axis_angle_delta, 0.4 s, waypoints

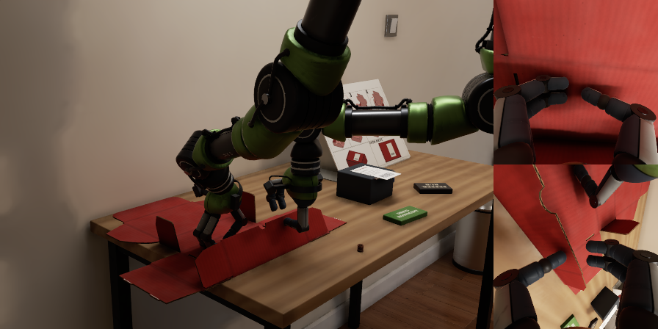R 467 -57 65, 57 -16 -81, 78 -21 59, 26, tips 0 -21 128, 12 22 131, -12 22 131. L 550 47 -1, 6 1 -100, 0 -100 -1, 17, tips 0 16 125, 12 -17 128, -12 -18 127. Base. Camera -264 811 501, 67 -69 -27, -72 -70 1

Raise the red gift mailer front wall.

right position: 4.2 0.0 -3.9; rotation: 0.00 0.60 -0.80 0.5; gripper: 2.4; thumb: 0.0 0.2 0.0; index: 0.0 -0.1 -0.1; middle: 0.0 0.0 0.0
left position: -0.5 0.2 -1.1; rotation: 0.64 0.47 -0.61 0.4; gripper: 2.6; thumb: 0.0 0.6 0.5; index: 0.0 -0.3 0.2; middle: 0.0 -0.3 0.3
base: 0.0 0.0 0.0
